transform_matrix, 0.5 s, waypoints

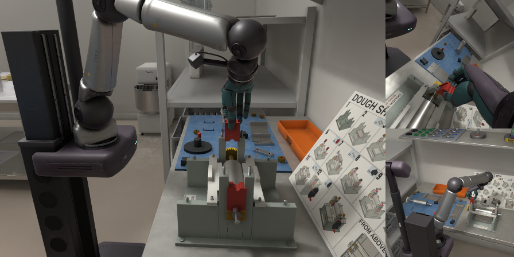R 481 -138 200, 1 -1 -100, -10 99 -1, 20, tips 15 29 124, 20 64 125, 4 64 125, -12 62 121, -27 61 109. Base. Camera 450 -843 439, -9 94 -34, 100 8 -2
matrix: -0.995 -0.103 0.011 0.481 -0.103 0.995 -0.006 -0.138 -0.011 -0.007 -1.000 0.200; gripper: 0.020; thumb: 0.015 0.029 0.124; index: 0.020 0.064 0.125; middle: 0.004 0.064 0.125; ring: -0.012 0.062 0.121; little: -0.027 0.061 0.109
base: 0.000 0.000 0.000

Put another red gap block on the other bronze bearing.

matrix: -0.995 -0.103 0.012 0.481 -0.103 0.995 0.003 -0.138 -0.012 0.002 -1.000 0.169; gripper: 0.005; thumb: 0.015 0.043 0.120; index: 0.020 0.056 0.123; middle: 0.004 0.060 0.124; ring: -0.012 0.060 0.121; little: -0.027 0.062 0.109
